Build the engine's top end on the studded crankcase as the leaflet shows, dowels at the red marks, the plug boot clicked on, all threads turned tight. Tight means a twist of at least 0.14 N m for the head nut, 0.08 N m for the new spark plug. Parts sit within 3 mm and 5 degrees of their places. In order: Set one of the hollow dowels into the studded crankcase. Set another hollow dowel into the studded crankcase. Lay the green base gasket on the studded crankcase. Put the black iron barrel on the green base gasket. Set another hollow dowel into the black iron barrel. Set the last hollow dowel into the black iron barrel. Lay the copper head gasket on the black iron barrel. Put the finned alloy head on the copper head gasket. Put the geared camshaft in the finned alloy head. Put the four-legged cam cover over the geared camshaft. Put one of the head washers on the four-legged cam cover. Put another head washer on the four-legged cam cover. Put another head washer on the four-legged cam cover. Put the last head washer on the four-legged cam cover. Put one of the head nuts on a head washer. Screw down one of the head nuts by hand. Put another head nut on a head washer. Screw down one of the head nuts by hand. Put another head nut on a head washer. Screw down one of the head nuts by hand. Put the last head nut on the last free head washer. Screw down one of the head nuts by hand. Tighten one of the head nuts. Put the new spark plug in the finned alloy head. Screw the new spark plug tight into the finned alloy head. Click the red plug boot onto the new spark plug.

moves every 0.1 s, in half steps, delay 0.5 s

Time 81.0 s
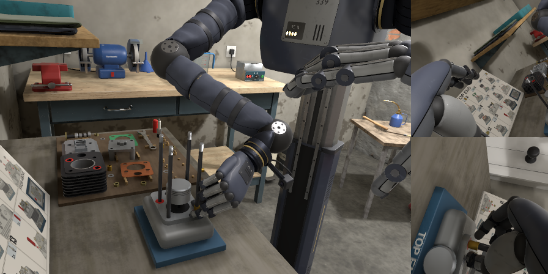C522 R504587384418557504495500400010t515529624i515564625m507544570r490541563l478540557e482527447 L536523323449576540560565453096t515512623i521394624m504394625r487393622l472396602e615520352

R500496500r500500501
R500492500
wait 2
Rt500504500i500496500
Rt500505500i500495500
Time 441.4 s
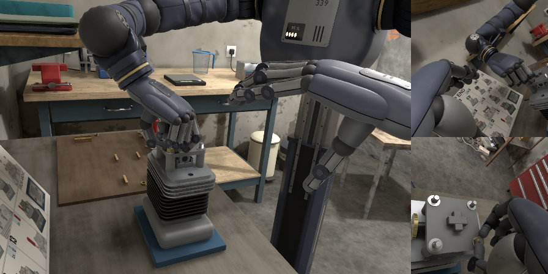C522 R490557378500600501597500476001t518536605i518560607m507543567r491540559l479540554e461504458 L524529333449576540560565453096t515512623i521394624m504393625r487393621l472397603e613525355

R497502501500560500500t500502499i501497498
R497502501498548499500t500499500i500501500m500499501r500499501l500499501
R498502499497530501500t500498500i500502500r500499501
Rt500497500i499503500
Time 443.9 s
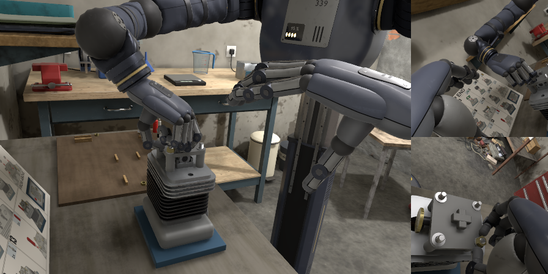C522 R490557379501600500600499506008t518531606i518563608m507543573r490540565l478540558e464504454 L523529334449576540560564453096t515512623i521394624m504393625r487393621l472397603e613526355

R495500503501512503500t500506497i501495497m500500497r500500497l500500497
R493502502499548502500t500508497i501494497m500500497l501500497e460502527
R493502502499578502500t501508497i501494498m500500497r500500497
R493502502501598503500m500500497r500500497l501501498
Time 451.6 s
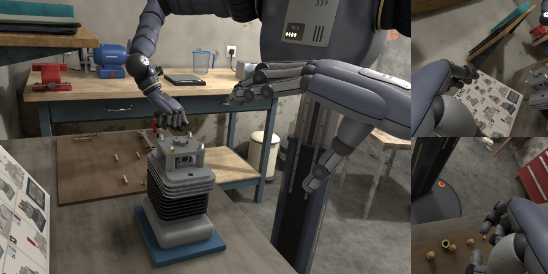C522 R481588485500600500594500467013t517528607i517567607m506544574r490540566l479539560e463492551 L524529334449576540560565453096t515512623i521394624m504393625r487393621l472397603e613525355

hold
hold
hold
hold
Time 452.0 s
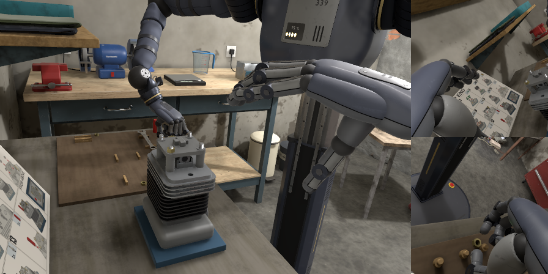C522 R481598492500600500595500470013t517528607i517567607m506544574r490540566l479539560e463494550 L524529334449576540560565453096t515512623i521394624m504393625r487393621l472397603e613525355

hold
R499498497
hold
hold
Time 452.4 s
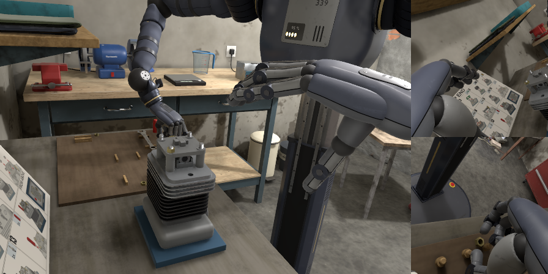C522 R481599492500600500595500470013t517528607i517567607m506544574r490540566l479539560e463494550 L524529334449576540560565453096t515512623i521394624m504393625r487393621l472397603e613525355

hold
R504508495
R507516492500498500500
R507520490
R505520489
R505516491
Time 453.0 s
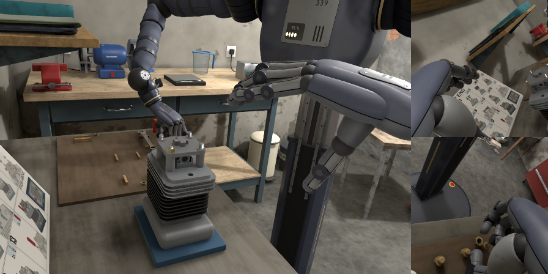C522 R480599492500600500595500470013t517528607i517567607m506544574r490540566l479539560e463494550 L524529334449576540560565453096t515512623i521394624m504393625r487393621l472397603e613525355

R504514493
R503508497
hold
Rt500504500i500496501
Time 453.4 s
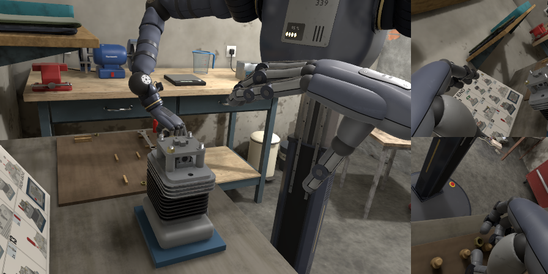C522 R482602490500600500596500471013t517528607i517567607m506544574r490540566l479539560e462497548 L524529334449576540560565453096t515512623i521394624m504393625r487393621l472397603e613525355

Rt500505500
Ri500495500
R500502500i500495500
Rt500501500i501495500
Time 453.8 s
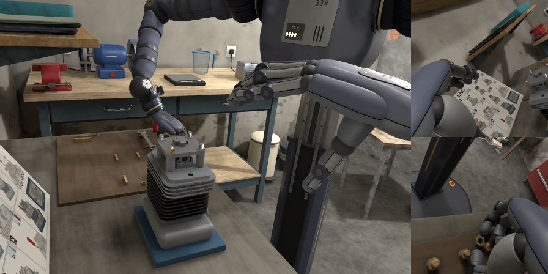C522 R482604489500600500596500471013t517528607i517567607m506544574r490540566l479539560e461499546 L524529333449576540560565453096t515512623i521394624m504393625r487393621l472397603e613525355

Rt500501500i500495500
Rt500502500i500495500
Rt500499500i500499500
Rt501502498i501498498m500500499r500500499l500500499
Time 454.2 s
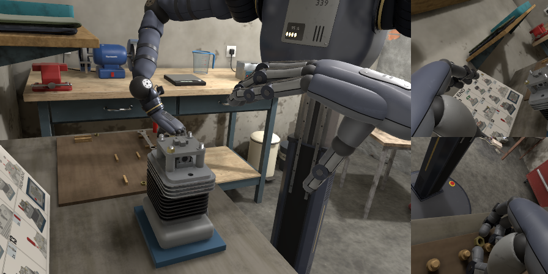C522 R482604489500600500596500471006t517532607i518562608m506544574r490540566l479539560e461499546 L524529333449576540560565453096t515512623i521394624m504393625r487393621l472397603e613525355

Rt501503498i501497498m500500497r500500497l500500497
Rt501504498l501500497
Rm500500497r500500497
R500500500t500503499i500496499m500500497r500500497l501501497
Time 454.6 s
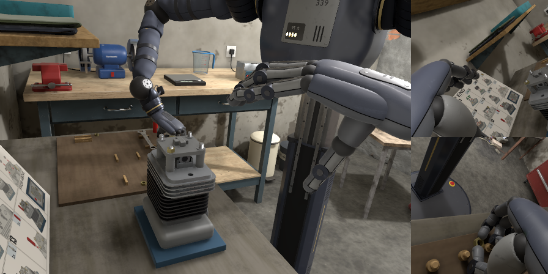C522 R483604488500600500596500471003t517533607i518558608m506544574r490540566l479539560e461499546 L524529333449576540560565453096t515512623i521394624m504393625r487393621l472397603e613525355

Rm500500497
Rm500500497r500500497l500500498
R500498500m500500497r500501497l500501498
R501486498
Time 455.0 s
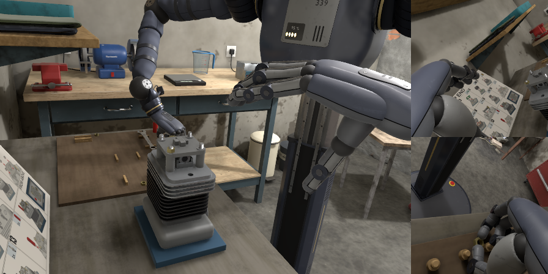C522 R482604488500600500596500471002t518534606i519558607m506544571r490540563l479539557e461499546 L524529334449576540560565453096t515512623i521394624m504393625r487393621l472397603e613525355

R500472494500498500500m500500497
R503456478500492500500
R509444459500488500500r500501499l500501499
R512434443500484500500
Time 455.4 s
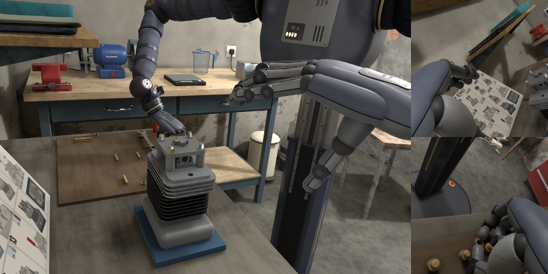C522 R483604489500600500596500471002t518534606i518558608m506544568r490540560l479540554e461499546 L524529334449576540560565453096t515512623i521394624m504393625r487393621l472397603e613525355

R511428430500480500500e481506467
R513428424501478498500e473506452
R514430421501476498500e472514443
R515434419500474500500e471518432
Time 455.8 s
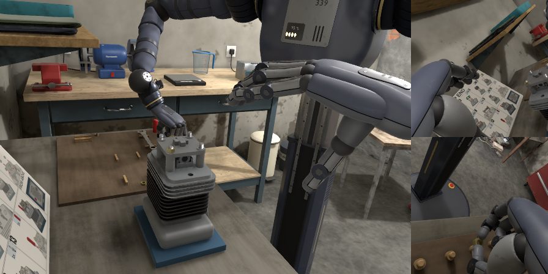C522 R483599486500600500596500473002t518534606i518558608m506544565r490541558l479541553e461497547 L524529334449576540560565453096t515512623i521394624m504393625r487393621l472397603e613525355

R516438415500474500500
R515442412500474500500
R515444411500472500500
R518446409500472500500
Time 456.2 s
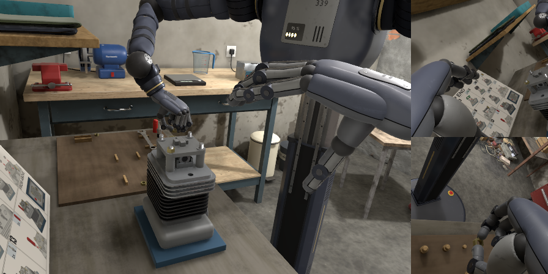C522 R485583472500600500599500487002t518534606i518558608m506544564r490541558l478542552e457498540 L524529334449576540560565453096t515512623i521394624m504393625r487393621l472397603e613526355

R518446409500472500500
R517446411500470500500e496492386
R518446409500470500500e504482380
R517452407500470500500
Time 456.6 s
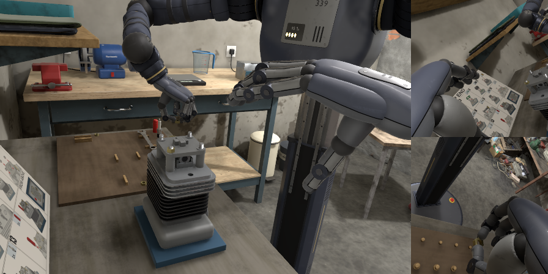C522 R489568451500600500600500510002t518534606i518558608m506544564r490541558l478542552e451502523 L524529334449576540560565453096t515512623i521394624m504393625r487393621l472397603e613526355

R517460405500470500500
R518474401500470500500
R518488403500472500500
R516500417498476499500
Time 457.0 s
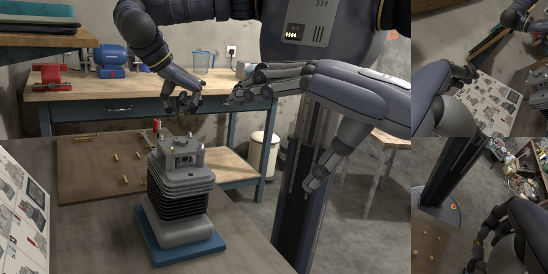C522 R492556432500600500595500532002t518534606i518558608m506544564r490541558l478542552e448502498 L523529334449576540560564453096t515512623i521394624m504393625r487393621l472397603e613526355

R512510435497480501500e542494427
R508520461499488502500
R503526484499494502500
R499520497
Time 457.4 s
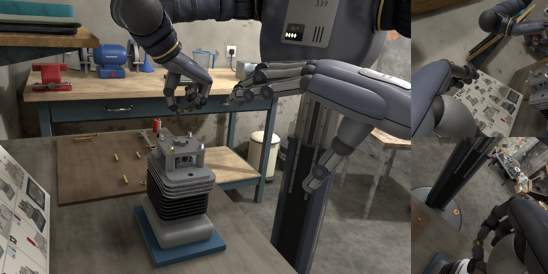C522 R496549410501600501585499552002t518534606i518558608m506544564r490541558l478542552e454500471 L524529333449576540560565453096t515512623i521394624m504393625r487393621l472397603e613526355

hold
R500500500
hold
hold
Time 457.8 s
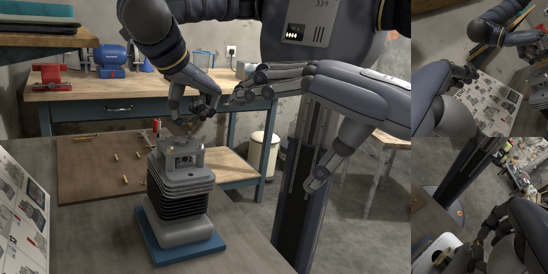C522 R498551398500600501578499563002t518534606i518558608m506544564r490541558l478542552e463499455 L524529333449576540560565453096t515512623i521394624m504393625r487393621l472397603e613526355

hold
R501506503t499504498i501495497m500501500r500501499
R501510503i501494497m500501499
R502512501t499505498l500500499
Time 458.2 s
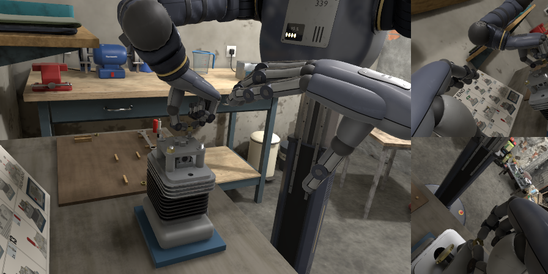C522 R498553398500600500578500563002t518534606i518558608m506544564r490541558l478542552e463501454 L523529334449576540560565453096t515512623i521394624m504393625r487393621l472397603e613526355

R502510501t500505498r499501499
R500506500
R500502500500502500500
R500500500500514500500
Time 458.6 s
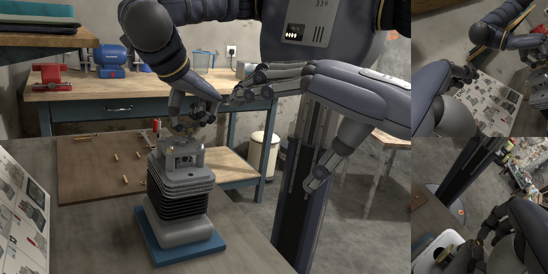C522 R498553398500600500578500563002t518534606i518558608m506544564r490542557l478542552e463501454 L524529333449576540560565453096t515512623i521394624m504393625r487393621l472397603e613526355

R501500498500528500500
R499502497500548500500e479504535
R499502497498566499500
R497500497498578499500
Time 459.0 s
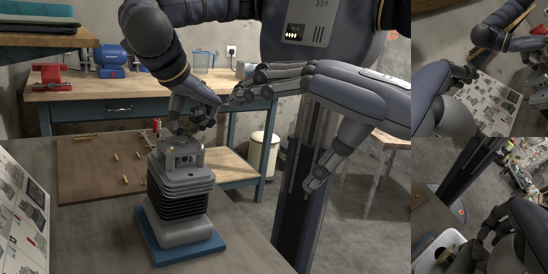C522 R498555398500600500578500563003t517534606i518557608m506545563r490543556l478542551e464502454 L524529333449576540560565453096t515512623i521394624m504393625r487393621l472397603e613526355

R495500496500586500500e466502569
R495500496500588500500
R495502496500588500500
R495502496500588500500e475486568
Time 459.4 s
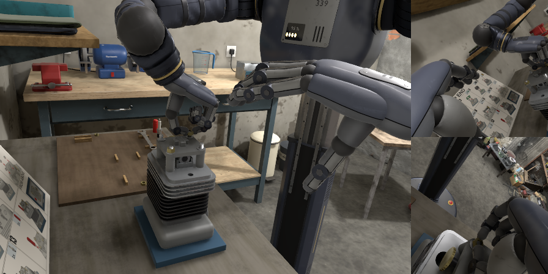C522 R498555397500600500592500539003t517534606i518557608m506545563r489543556l478542551e461503458 L524529333449576540560565453096t515512623i521394624m504393625r487393621l472397603e613526355

R494502498500588500500
R494500498498584499500
R494500498498578499500
R494502500500576500500
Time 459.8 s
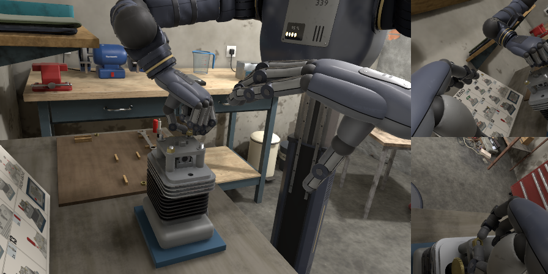C522 R498555397500600500597500476002t517534606i518557608m506545563r489543556l478542551e454503473 L524529334449576540560565453096t515512623i521394624m504393625r487393621l472397603e613525355

R494502500501576498500
R496502499501562498500
R496502499500544500500
R496500499500526500500t500502499i501497498
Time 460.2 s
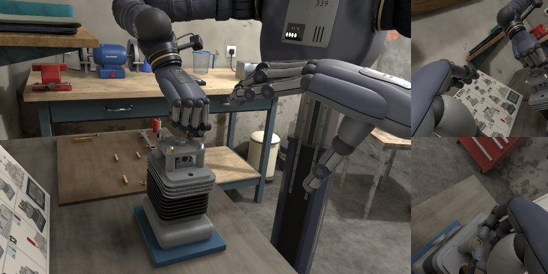C522 R497556397500600500564500423002t517534606i518557608m506545563r489543556l478542551e450500486 L524529334449576540560565453096t515512623i521394624m504393625r487393621l472397603e613526355

Rt500499500i500501500
Rt500498500i500502500
Rt500497501i499504500
Rt499496500i499504500
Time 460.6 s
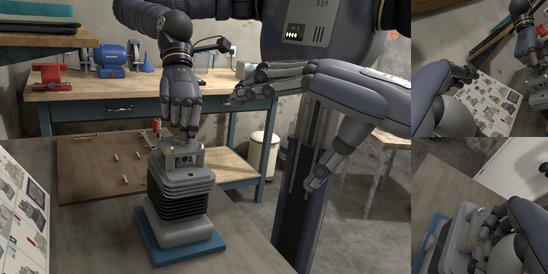C522 R497555397501600500523500403002t517534606i518557608m506545563r489543556l478542551e449499489 L524529334449576540560565453096t515512623i521394624m504393625r487393621l472397603e613526355

hold
Rt500499499i500502500
Rt501501499
hold
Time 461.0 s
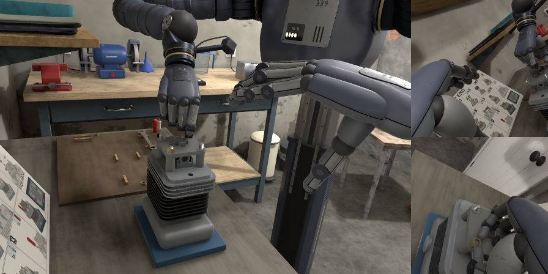C522 R496555397501600499512499401005t518532607i519558608m506545563r489543556l478542551e449500489 L524529334449576540560565453096t515512623i521394624m504393625r487393621l472397603e613526355

Rt500501500
hold
hold
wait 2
R502502501
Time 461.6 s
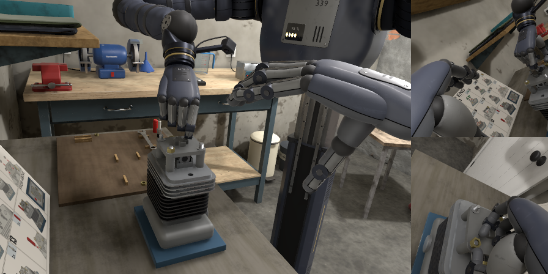C522 R496555397501600500512500401009t517530606i518562607m506545563r489543556l478542551e449500489 L524529333449576540560565453096t515512623i521394624m504393625r487393621l472397603e613526355

R501502503
hold
Ri500499501
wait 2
R500502500502488501500
R500502500502472501500
R500502500500454500500e496472499
R499500502500438500500i499501499m500500501
R498500499500428500500i500502499m500499505r500500503l500500503
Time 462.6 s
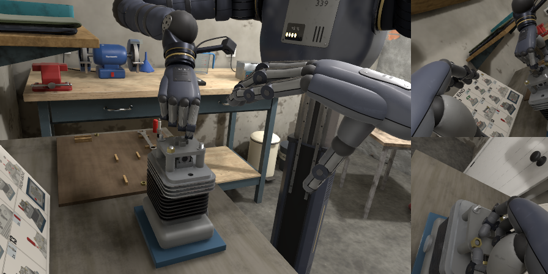C522 R496556397501600499512499401009t517530606i518562608m506545563r489543556l478542551e449501489 L524529333449576540560565453096t515512623i521394624m504393625r487393621l472397603e613526355

R501500498500422500500m500498507r500500504l501498505
R503498499498420499500i500501500m500499507r501496505l500499503e508510467
R502500501498416499500m500500506r500498505l501498505
R502500501500404500500r500499504
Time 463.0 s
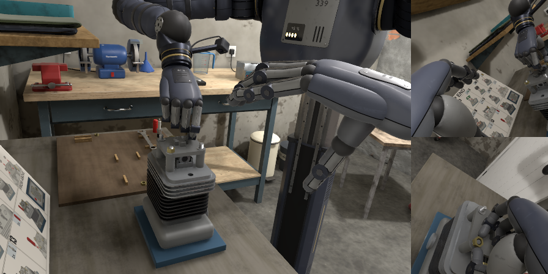C522 R496556397500600500532500405008t517530606i518561608m506545563r489543556l478542551e449498489 L524529334449576540560565453096t515512623i521394624m504393625r487393621l472397603e613526355

R504502501500394500500r500501503e529508415
R504500499500390500500r500500502
R504500499500392500500
R504500501500398500500
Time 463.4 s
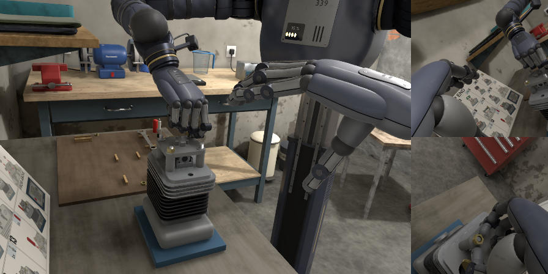C522 R496556397500600500577500437008t517530606i518563607m506543570r490542560l478540555e450497484 L524529334449576540560565453096t515512623i521394624m504393625r487393621l472397603e613525355

R503500503501414503500t500505500m500500501r500500501l500500501e542490433
R501500503501438503500
R499500502499470502500
R499502502499506502500
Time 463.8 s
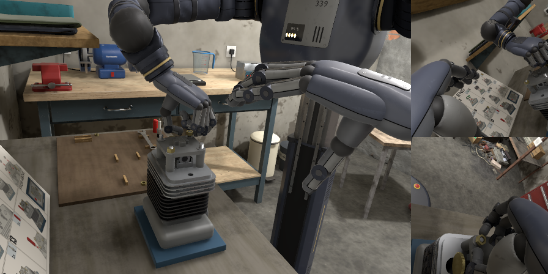C522 R497556397500600500600500508009t517530606i518564608m506544573r490541565l479539559e455500468 L523529334449576540560565453096t515512623i521394624m504393625r487393621l472397603e613526355

R498502499501540503500
R496502499502570501500t500499499i500498499e468504549
R496502501500590500500t501501498i501495498m500500498r500500498l501500498
R495500503500604500500t501505497i501493497m500500497r500500497l501500497e453502590
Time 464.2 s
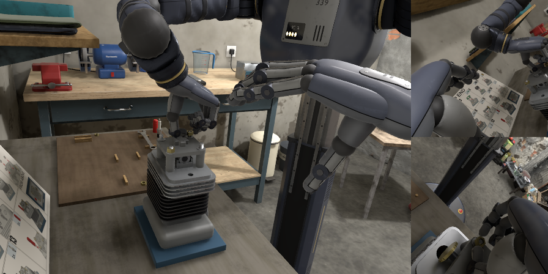C522 R498556398501600500576499565006t518533606i518564608m507544574r490540566l478539559e464499453 L524529333449576540560565453096t515512623i521394624m504393625r487393621l472397603e613525355

R495498503498610499500t500507497i501492497m500500497
R496498501497610501500t500506498m500500497r500500497l501500497e462488595
R496498501498604499500i501493497m500500497r500500497e471474581
R496498499498592499500t501505498m500500497l501500498e479464560
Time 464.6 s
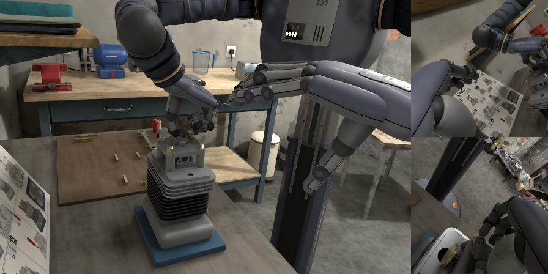C522 R498556397500600501590500544004t517534606i518563607m507544574r490540566l478539560e460500458 L524529333449576540560565453096t515512623i521394624m504393625r487393621l472397603e613525355

R496500501498582499500m500500497r500500497l500500498
R496500501498576499500i501493497m500500497l500500498
R498500499498570499500m500500497r500501497l500500498e495492522
R498500499498568499500i501494498r500500498e502532515
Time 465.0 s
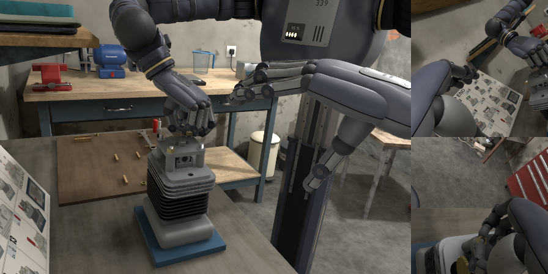C522 R497556398499600501595501467000t517537605i518560606m507544571r490540563l479539556e452499477 L524529334449576540560565453096t515512623i521394624m504393625r487393621l472397603e613526355

R496498499500560500500t500502499i500498499m500500501r499500500
R496498499500546500500t500500499i500501500r500500502l500500501
R499500497500514500500t500499500i500502499
R498500499500480500500t500499500i500503500r500500501
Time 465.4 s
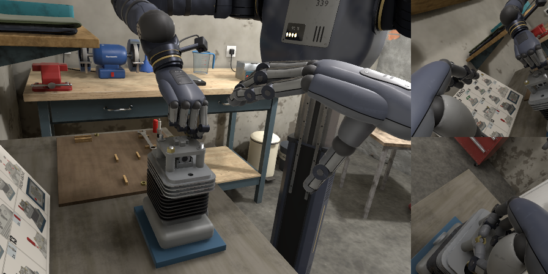C522 R497556398500600501556501417000t518537605i518560607m507544567r490540559l479539554e448492487 L524529334449576540560565453096t515512623i521394624m504393625r487393621l472397603e613526355

R498500499500454500500t500499500
R500500500500438500500i500501500
R501500498500430500500i500499500
R501500498500424500500t500499500i500499500m500500501r500500501l500500501e505494472
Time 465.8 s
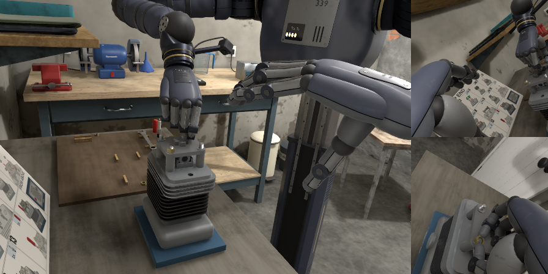C522 R497556398500600500517500401001t518535605i518560607m507544566r490540559l479539553e449498489 L524529334449576540560565453096t515512623i521394624m504393625r487393621l472397603e613526355

R503500499501422498500
R502500501501416498500m500500501
R504500501500402500500e521518431
R502500501498392499500
